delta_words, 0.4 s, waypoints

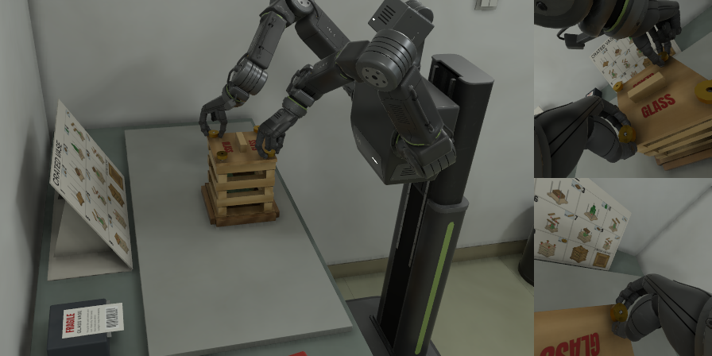R -103 736 1394, 0 100 0, -87 0 49, 23, tips 8 21 104, 20 58 105, 5 56 105, -8 36 47, -18 35 43. L 45 734 1305, 0 100 0, 88 0 47, 23, tips 13 -21 104, 20 -56 106, 5 -56 106, -8 -34 56, -18 -33 50. Base. Camera 1788, 3 53 85, 100 -5 0

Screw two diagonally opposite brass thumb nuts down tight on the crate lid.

R up 5 ccw 22 open 10t504494500i500503500m500505500r500499505l500498504 L right 0 cw 29 close 17t501486497i499506498m500506498r500500498l501500497 B500500500
